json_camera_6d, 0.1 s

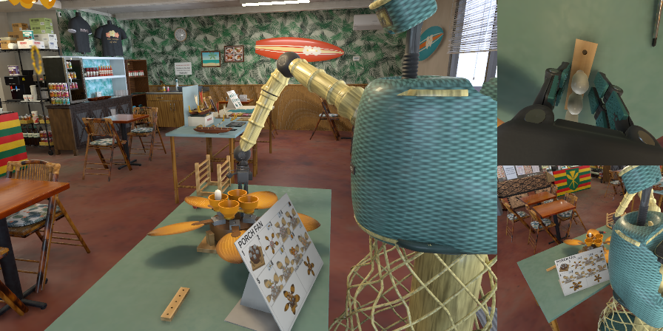R -28 162 1851, 2 96 28, -3 -27 96, 45. Base. Camera 1491, -2 -96 -27
{"arm": {"position": [-0.028, 0.162, 1.851], "rotation": [-0.999, 0.026, -0.025, -0.031, -0.274, 0.961], "gripper": 0.045}, "base": [0.000, 0.000, 0.000]}

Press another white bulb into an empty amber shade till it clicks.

{"arm": {"position": [-0.028, 0.162, 1.850], "rotation": [-0.999, 0.024, -0.026, -0.031, -0.275, 0.961], "gripper": 0.045}, "base": [0.000, 0.000, 0.000]}
